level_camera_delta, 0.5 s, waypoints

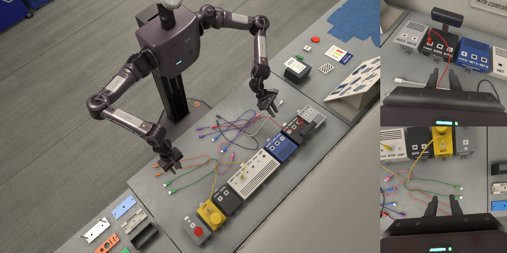R -193 1226 405, 17 97 -18, -74 0 -67, 30. L 341 1327 749, 52 74 -42, -58 -5 -81, 26. Base. Camera 1438, -9 88 46, 99 10 0

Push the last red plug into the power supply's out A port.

R500500500500500500500 L351504491526470553500 B500500500
